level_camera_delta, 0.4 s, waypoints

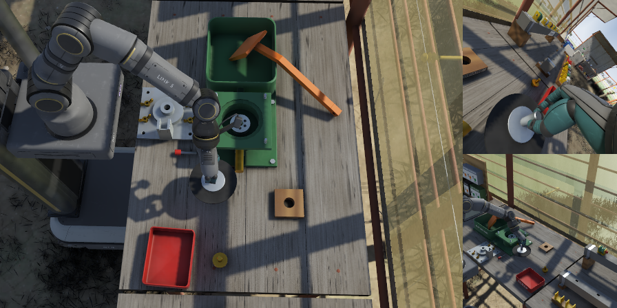R -51 1101 402, 0 100 0, -2 0 -100, 6, tips 13 25 104, 13 49 105, 5 38 53. Base. Camera 1224, 0 92 39, 100 0 0

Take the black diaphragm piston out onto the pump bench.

R497568494500500500494t501509498i502490497m500499501 B500500500
